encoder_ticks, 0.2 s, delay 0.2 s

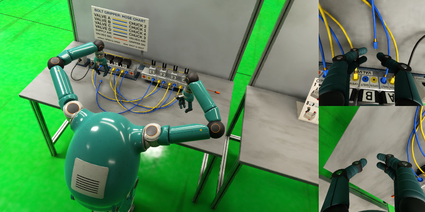R joints 134 107 -70 119 121 -109 3, 377 -345 161, -1 1 -100, 71 70 0, 22, tips 0 -20 146, 12 20 147, -12 19 147. L joints 137 79 -94 87 110 -92 -48, 568 296 84, 1 0 -100, -9 100 -1, 22, tips 0 20 146, 12 -19 147, -12 -19 147. Torso joints 322. Base. Camera -711 -412 1293, 67 14 -73, 29 -95 8
3573,3267,1257,3399,3421,806,2084,22,0,-20,146,12,20,147,-12,19,147,3608,2943,974,3042,3295,1006,1500,22,0,20,146,12,-19,147,-12,-19,147,322,0,0,2048

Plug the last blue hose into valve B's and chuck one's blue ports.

3573,3267,1256,3398,3421,807,2084,22,0,-21,145,12,20,147,-12,19,147,3605,2929,967,3026,3284,1000,1507,21,0,20,146,12,-19,147,-12,-19,147,322,0,0,2048
